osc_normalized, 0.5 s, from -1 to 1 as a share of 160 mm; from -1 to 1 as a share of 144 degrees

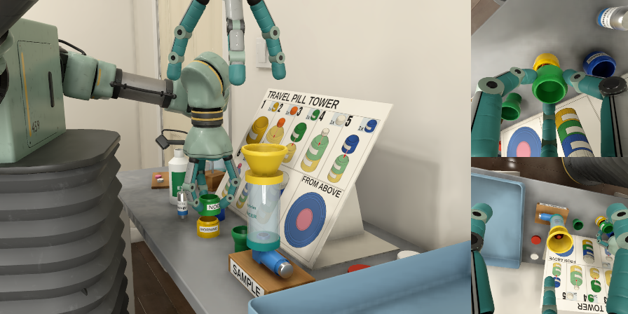R 401 -201 324, 0 0 -100, 0 100 0, 142, tips 0 -82 147, 71 41 147, -71 41 147. L 382 55 67, 0 1 -100, -27 96 1, 37, tips 0 27 146, 23 -13 146, -23 -14 146. Base. Camera 348 -762 340, 10 97 -22, 99 -11 0

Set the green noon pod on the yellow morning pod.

[0.000, 0.000, 0.000, 0.000, 0.000, 0.000, -1.00, 0.000, 0.000, 0.000, 0.000, 0.000, 0.000, 0.000, 0.000, 0.000, -0.015, -0.026, -0.046, 0.000, 0.000, 0.000, 0.68, 0.000, 0.000, 0.000, 0.000, 0.000, 0.000, -0.003, 0.007, 0.006, 0.000, 0.000, 0.000]
